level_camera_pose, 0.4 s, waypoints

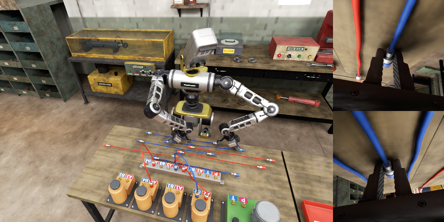R -36 1021 942, -64 76 14, -21 1 -98, 16. L 441 1019 848, 56 82 -11, 20 -1 98, 16. Base. Camera 1838, -3 62 79, 100 6 0
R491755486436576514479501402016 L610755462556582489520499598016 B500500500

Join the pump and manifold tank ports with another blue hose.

R497745478465593510471500404000 L606740453524597499510499600000
